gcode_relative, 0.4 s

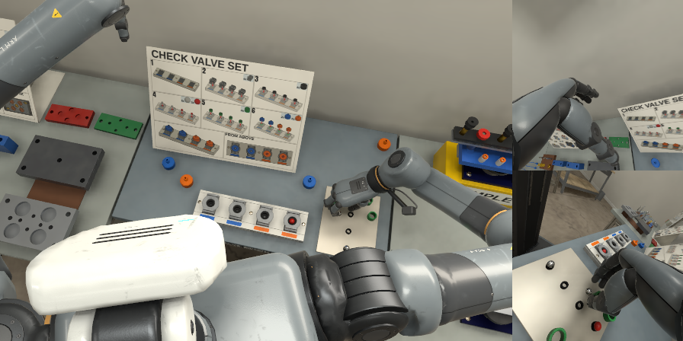R 313 -367 49, 0 0 -100, 9 100 0, 24, tips 17 27 123, 25 67 125, 6 67 125, -13 40 67. L 624 47 506, 0 0 -100, -100 0 0, 96, tips 17 13 122, 29 -106 123, 6 -107 125, -18 -107 121. Camera 24 -73 1032, 41 -9 -91, -21 -98 0

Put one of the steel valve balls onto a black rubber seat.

T1 G91 G1 X0.0 Y3.1 Z-4.4 A0.2 B0.3 C15.9 S23.8
